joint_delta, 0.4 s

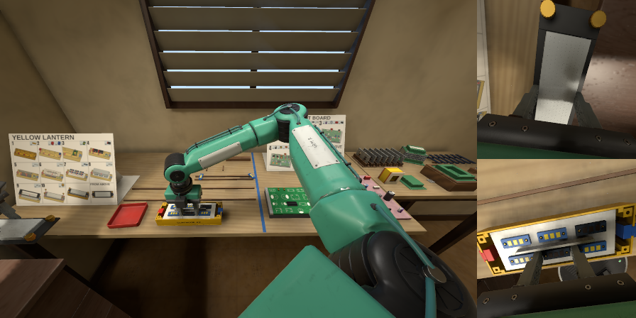R joints 102 36 -111 109 95 -73 108, 539 -137 49, 0 0 -100, -60 -80 0, 47. L joints 90 36 -83 62 -93 96 80, 751 328 127, 0 -1 -100, -81 59 -1, 57. Torso joints 508. Base. Camera 127 -53 548, 66 -50 -56, -61 -80 0

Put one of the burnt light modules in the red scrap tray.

R500499501499501499500494 L500500500500500501500495 B500500500
